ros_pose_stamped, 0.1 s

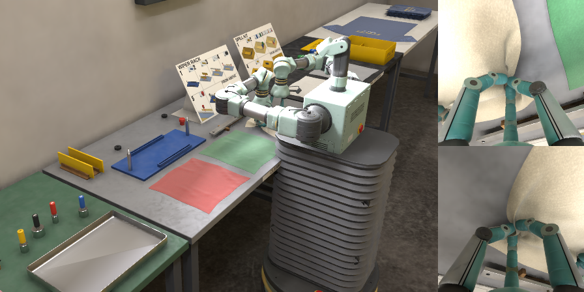R 401 -260 833, 0 0 -100, 0 100 0, 5, tips 0 0 144, 13 10 144, -12 10 144. L 402 -76 835, 0 0 -100, 0 100 0, 3, tips 0 1 145, 12 -8 144, -11 -7 144. Base. Camera -587 1720 1822, 50 -73 -48, -83 -56 0
right_pose: {position: {x: 0.4009, y: -0.2596, z: 0.8332}, orientation: {x: -0.002, y: -1.000, z: 0.000, w: 0.001}}
right_gripper: {position: 0.0051}
right_thumb: {thumb_x: 0.0000, thumb_y: -0.0001, thumb_z: 0.1442}
right_index: {index_x: 0.0126, index_y: 0.0096, index_z: 0.1441}
right_middle: {middle_x: -0.0121, middle_y: 0.0100, middle_z: 0.1442}
left_pose: {position: {x: 0.4021, y: -0.0760, z: 0.8346}, orientation: {x: -0.002, y: -1.000, z: 0.000, w: 0.000}}
left_gripper: {position: 0.0032}
left_thumb: {thumb_x: 0.0000, thumb_y: 0.0009, thumb_z: 0.1454}
left_index: {index_x: 0.0123, index_y: -0.0080, index_z: 0.1440}
left_middle: {middle_x: -0.0110, middle_y: -0.0073, middle_z: 0.1439}
base: {forward: 0.0000, left: 0.0000, turn_left: 0.000}

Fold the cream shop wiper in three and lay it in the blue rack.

right_pose: {position: {x: 0.4009, y: -0.2581, z: 0.8315}, orientation: {x: -0.002, y: -1.000, z: 0.000, w: 0.001}}
right_gripper: {position: 0.0000}
right_thumb: {thumb_x: 0.0000, thumb_y: 0.0084, thumb_z: 0.1397}
right_index: {index_x: 0.0051, index_y: 0.0026, index_z: 0.1391}
right_middle: {middle_x: -0.0036, middle_y: 0.0020, middle_z: 0.1392}
left_pose: {position: {x: 0.4020, y: -0.0785, z: 0.8312}, orientation: {x: -0.002, y: -1.000, z: 0.001, w: 0.001}}
left_gripper: {position: 0.0031}
left_thumb: {thumb_x: 0.0000, thumb_y: -0.0056, thumb_z: 0.1419}
left_index: {index_x: 0.0083, index_y: -0.0050, index_z: 0.1420}
left_middle: {middle_x: -0.0070, middle_y: -0.0038, middle_z: 0.1419}
base: {forward: -0.0001, left: 0.0001, turn_left: 0.000}
